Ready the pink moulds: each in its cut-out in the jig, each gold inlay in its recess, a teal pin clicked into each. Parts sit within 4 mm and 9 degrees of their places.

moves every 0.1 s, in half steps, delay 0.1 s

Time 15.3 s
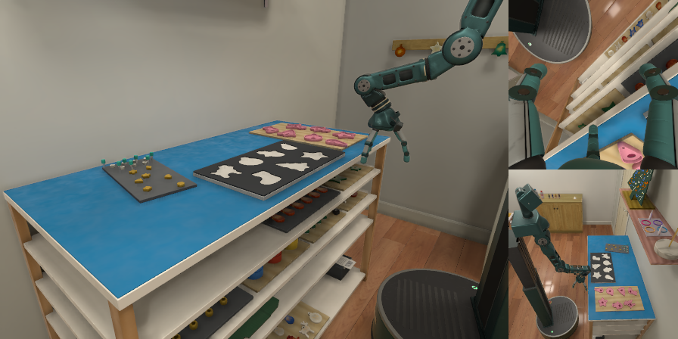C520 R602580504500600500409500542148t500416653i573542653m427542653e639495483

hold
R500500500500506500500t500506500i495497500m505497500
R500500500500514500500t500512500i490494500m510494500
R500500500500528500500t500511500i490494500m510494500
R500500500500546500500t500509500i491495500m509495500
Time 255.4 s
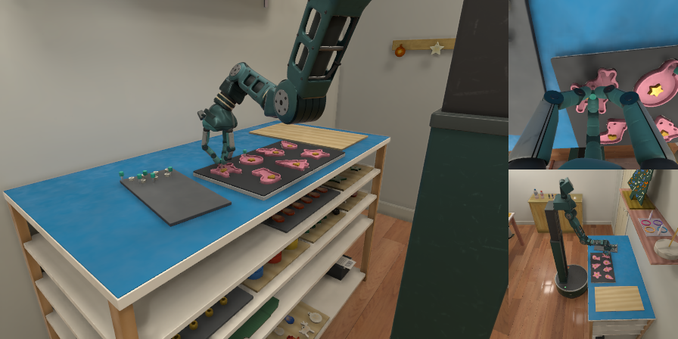C520 R472572470500600500596500527006t500488652i510506652m491505652e520522417

R500504500i483488488m517489488
R500504500i483488488m517489488
R500508500t500514492i483488488m517489488
R500510500i483488488m517489488
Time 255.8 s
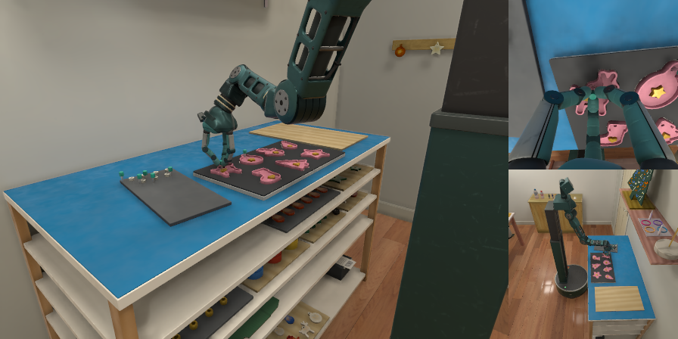C520 R471573470500600500596500527006t500488652i510506652m491505652e520522417

R500512500i484488488m517489488
R500516500i484488489
R500518500i484488489m517489489
R502520499i484488489m517489489
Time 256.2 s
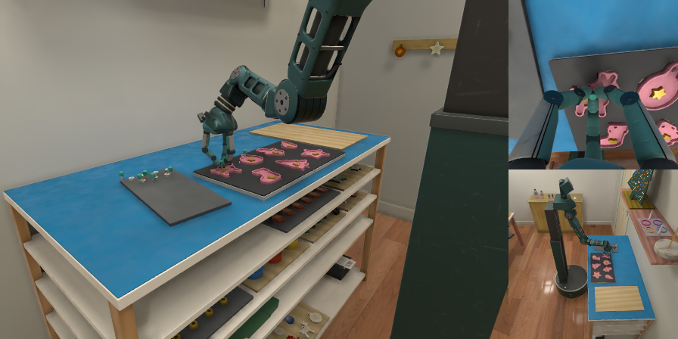C520 R471574470500600500596500527006t500488651i510506651m491505651e520522417

Ri484488489m517489489
hold
R500512500
R502504499
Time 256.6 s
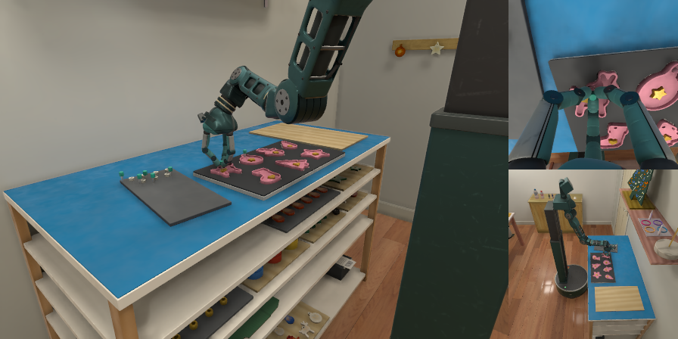C520 R471574470500600501596500527006t500488651i509505651m491505651e520522417

R499502498
R500500500
Rt500513493i482490488m518489487
R500500500
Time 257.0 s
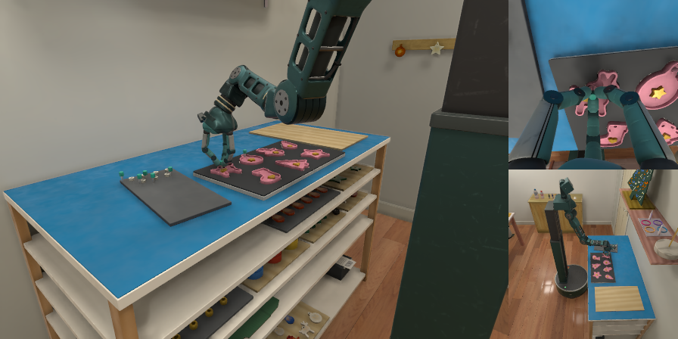C520 R472573470500600500596500527006t500488651i509505651m491505652e520522417

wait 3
R500502500t500510495i486492492m514492491
Rt500504499i495497498m505497498
Rt500499500i501500500m499500500
R500504500t500499500
Rt500498499i501501499m499501499
Rt500498499i502501499m498501499
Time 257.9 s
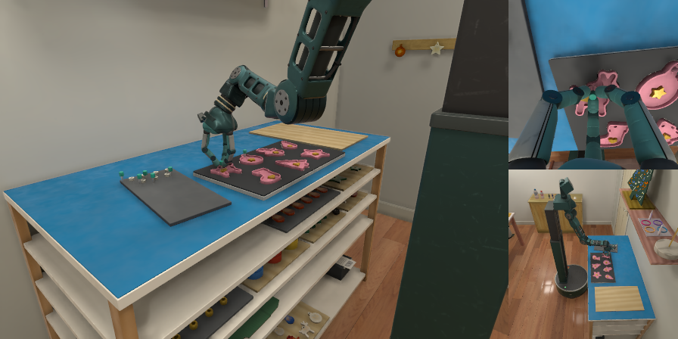C520 R472574470500600500596500527010t500485652i511506652m490506652e520522417

Rt500497500i502501500m498501500
Rt500498500i502501500m498501500
Rt500499501i503501501m497502501
Rm497502501
R500498500i502501501
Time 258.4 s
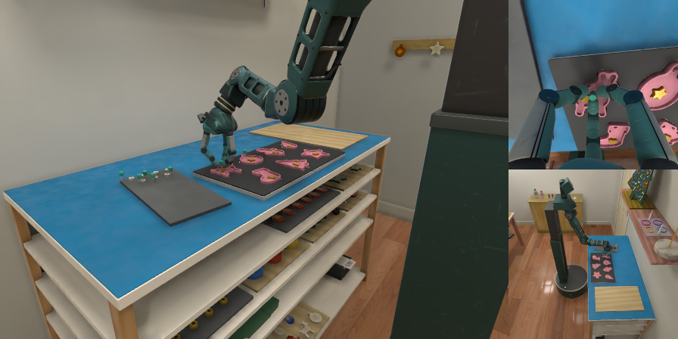C520 R472574470500600500596500527016t500483652i514508652m487508652e520522417

Rt500499500m498501500
R500496500i501501500
R500490500
R500482500
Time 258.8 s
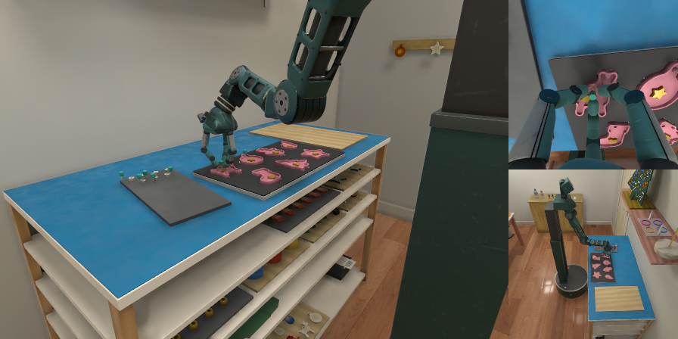C520 R472573470500600500596500527019t500482652i515509652m485509652e520522417

R497466500
R492454499500498500500
R475456494500496500500
R454466490500496500500
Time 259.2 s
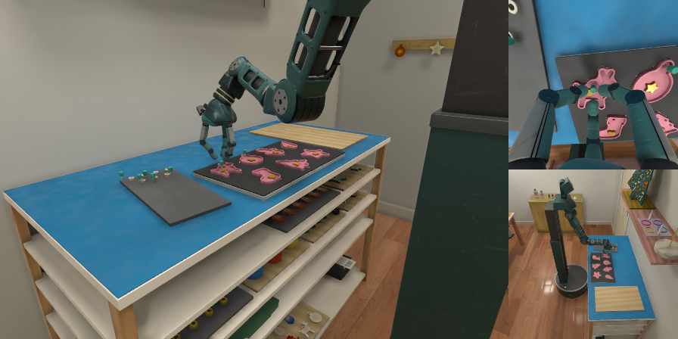C520 R470565469500600500596500528020t500482652i516509652m484509652e519521418

R428480482500492500500
R407492478500490500500
R395498475500488500500
R395500475498488501500
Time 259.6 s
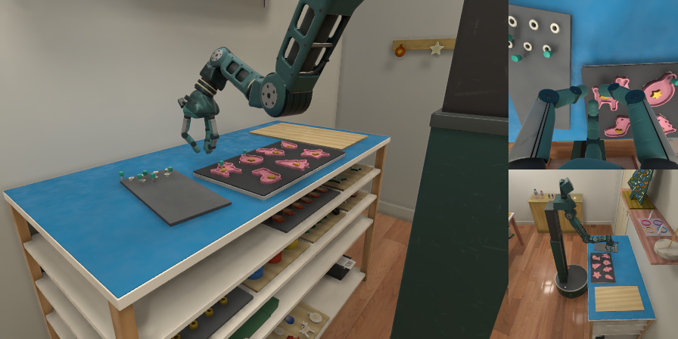C520 R454562466500600500594500534020t500482652i516509652m484509652e508517421

R412504477498490501500
R435510485500494500500
R463524491501496502500
R482532496
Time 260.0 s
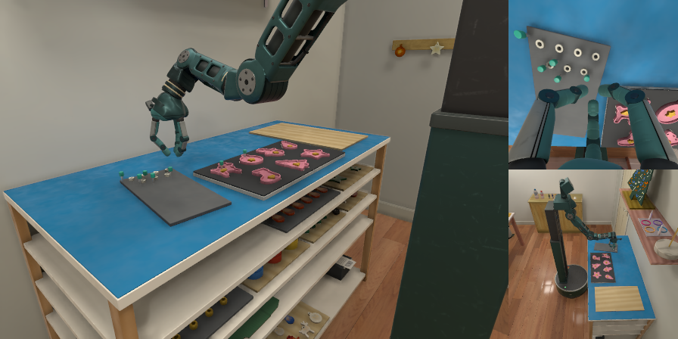C520 R436563461501600500592499540020t500482652i516509652m484509652e499511423

R493530498
R497520500
R502510499
hold
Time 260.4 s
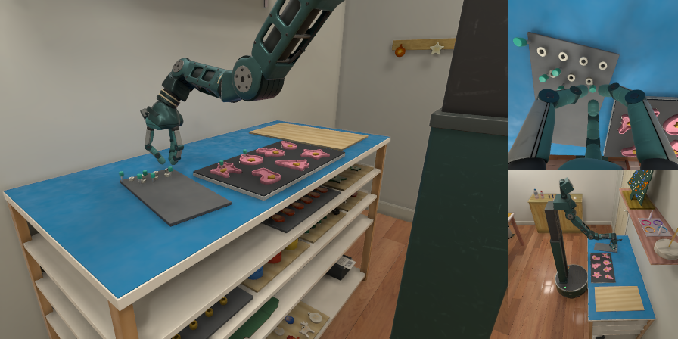C520 R435569461500600500592500540020t500482652i516509652m484509652e499511423

hold
hold
hold
R500506500
R502510499
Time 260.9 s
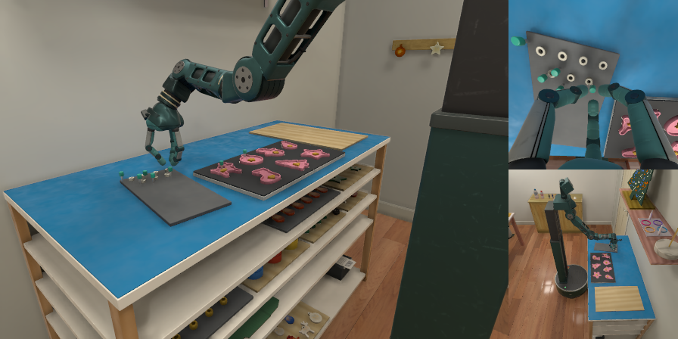C520 R435569461500600500592500540020t500482652i516509652m484509652e499511422

R502518499
R502522499
R502520499
R500514500
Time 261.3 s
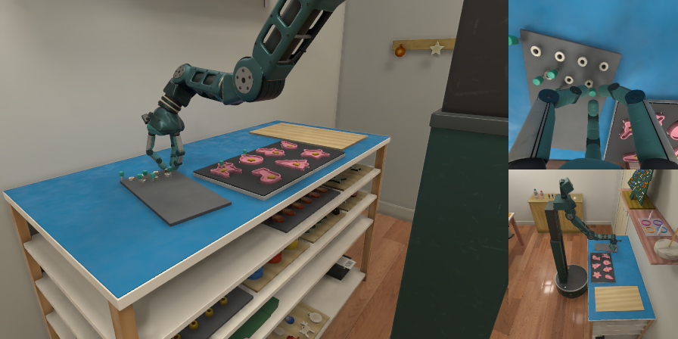C520 R435573461500600500592500540020t500482652i516509652m484509652e499511422

hold
hold
Rt500501500i498499500m502499500
Rt500504500i496498500m504498500
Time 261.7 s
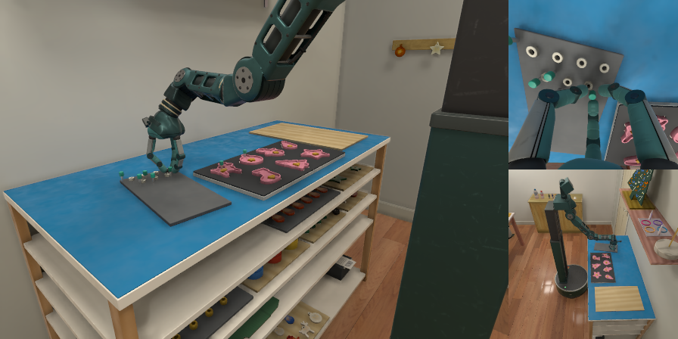C520 R435575461500600500592500540019t500482652i515509652m485509652e499511422

hold
Rt500504500i496498500m504498500
Rt500504500i496498500m504498500
Ri496498500m504498500
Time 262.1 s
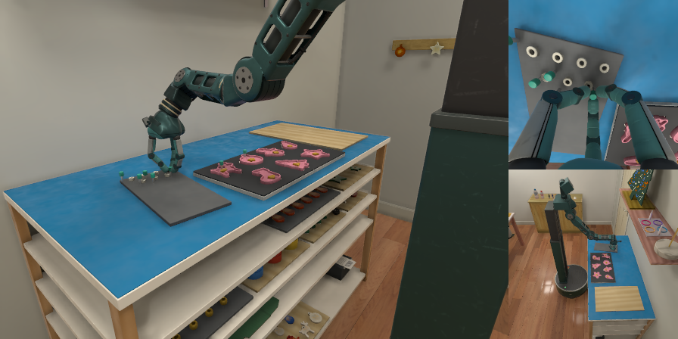C520 R435574461500600500592500540010t500487652i511506653m489506653e499511422

Rt500499500i499500499m501500499
Rt500502498i495497497m505497497
Rt500506497i491495495m509495495
Rt500508496i490494494m510494494
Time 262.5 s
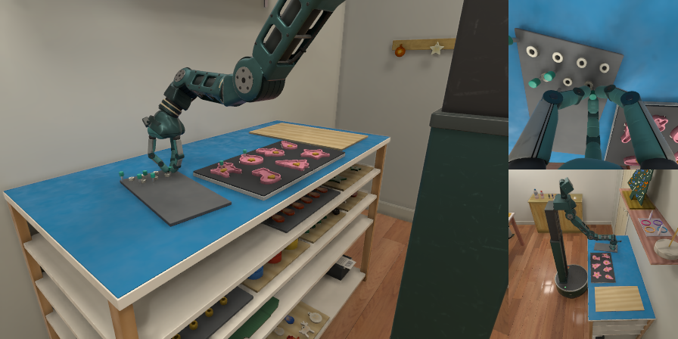C520 R435575461500600500592500540008t500487652i510506652m490506652e499511422

hold
hold
R500492500
R500480500
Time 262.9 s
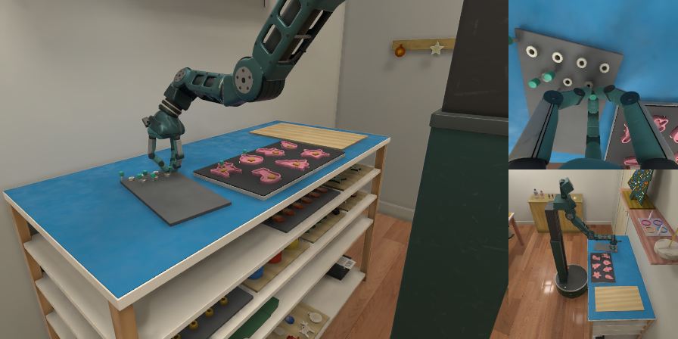C520 R435574461500600500592500540007t500487651i510506652m490506652e499511422

R500462500
R503450500
R514452502
R531462501499502498500
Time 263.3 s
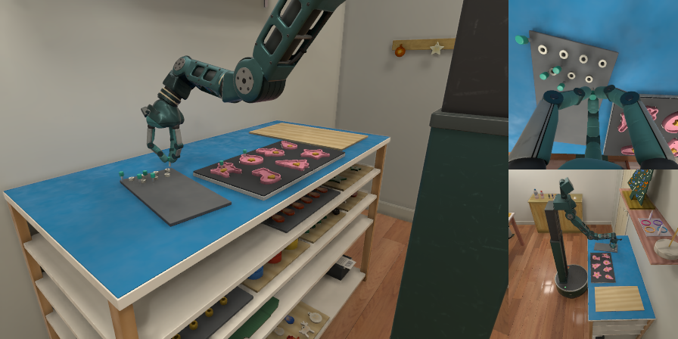C520 R436565461500600500592500540007t500487651i510506652m490506652e500512422

R558478500499504498500
R584492501500504500500
R605498502500506500500
R618500502500506500500
